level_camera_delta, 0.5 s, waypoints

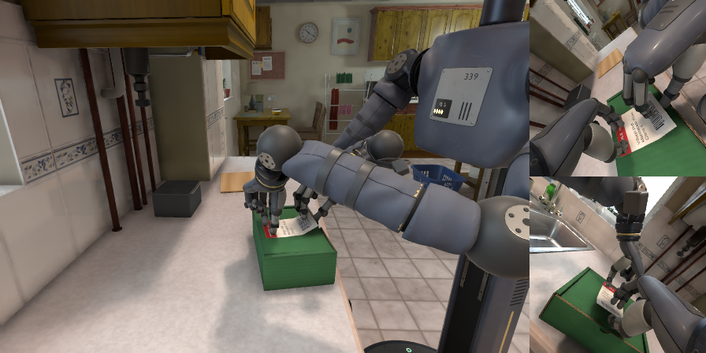R 97 293 595, -38 92 -8, -91 -39 -17, 16, tips 15 31 124, 24 62 125, 7 62 125, -10 41 66, -22 39 60. L 11 304 576, -1 100 3, 23 3 -97, 23, tips 15 -28 125, 23 -65 126, 6 -66 125, -10 -40 66, -21 -39 60. Base. Camera 1305, 0 32 95, 100 1 0

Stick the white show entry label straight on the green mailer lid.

R498503500502500479500t500500500i500500500m500500500r500500499l500500500 L501508499501500499503t502503501i500499499m500500500r500500500l500500500 B500500500
